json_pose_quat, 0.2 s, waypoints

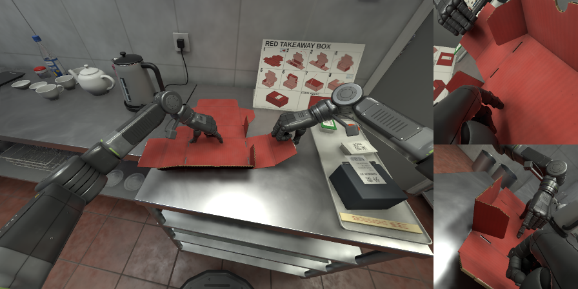R 550 -217 860, 5 20 -98, 0 98 20, 8, tips 16 16 107, 19 35 73, 6 44 74, -10 40 66, -21 39 60. L 605 39 812, 19 -5 -98, 1 100 -5, 76, tips 15 18 119, 16 -102 125, 6 -44 75, -10 -40 66, -22 -39 60. Base. Head 0 38. Camera 151 -1 1275, 69 1 -73, 1 -100 0
{"right": {"position": [0.550, -0.217, 0.860], "rotation": [0.027, 0.000, 0.994, 0.102], "gripper": 0.008, "thumb": [0.016, 0.016, 0.107], "index": [0.019, 0.035, 0.073], "middle": [0.006, 0.044, 0.074], "ring": [-0.010, 0.040, 0.066], "little": [-0.021, 0.039, 0.060]}, "left": {"position": [0.605, 0.039, 0.812], "rotation": [0.095, 0.003, 0.995, -0.023], "gripper": 0.076, "thumb": [0.015, 0.018, 0.119], "index": [0.016, -0.102, 0.125], "middle": [0.006, -0.044, 0.075], "ring": [-0.010, -0.040, 0.066], "little": [-0.022, -0.039, 0.060]}, "base": [0.000, 0.000, 0.000], "head": [0.006, 0.665]}

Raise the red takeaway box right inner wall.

{"right": {"position": [0.551, -0.192, 0.894], "rotation": [0.026, -0.003, 0.994, 0.106], "thumb": [0.016, 0.017, 0.107], "index": [0.019, 0.035, 0.072], "ring": [-0.010, 0.040, 0.065], "little": [-0.021, 0.039, 0.059]}, "left": {"position": [0.604, 0.041, 0.796], "rotation": [0.088, 0.004, 0.996, -0.002], "gripper": 0.060, "thumb": [0.016, 0.016, 0.120], "index": [0.018, -0.091, 0.128], "middle": [0.007, -0.044, 0.075], "ring": [-0.010, -0.040, 0.067], "little": [-0.021, -0.039, 0.061]}}
